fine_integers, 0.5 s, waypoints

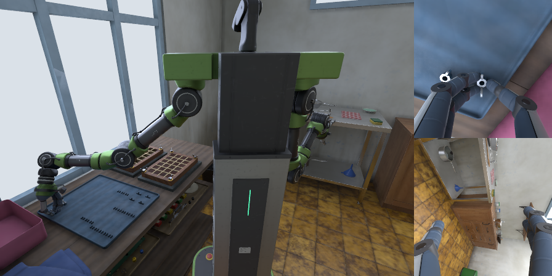R 432 -608 225, 65 -71 -28, 19 -21 96, 126, tips 0 -75 146, 12 74 147, -12 74 147. L 3 858 24, 0 0 -100, -100 9 0, 8, tips 0 14 146, 12 -13 147, -12 -10 147. Base. Camera -767 154 721, 92 -1 -40, -1 -100 -1
43206,-60779,22479,17567,6770,5109,12610,0,-7486,14559,1151,7368,14672,-1151,7368,14672,265,85846,2360,21239,-23135,-40,823,0,1374,14606,1151,-1274,14689,-1151,-1045,14743,0,0,0

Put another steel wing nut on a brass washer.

43206,-60749,22490,17571,6771,5110,12610,0,-7483,14560,1152,7360,14675,-1151,7360,14675,244,85862,3163,21238,-23132,-33,0,0,798,14307,1151,-920,14519,-1152,-845,14543,-3,0,0
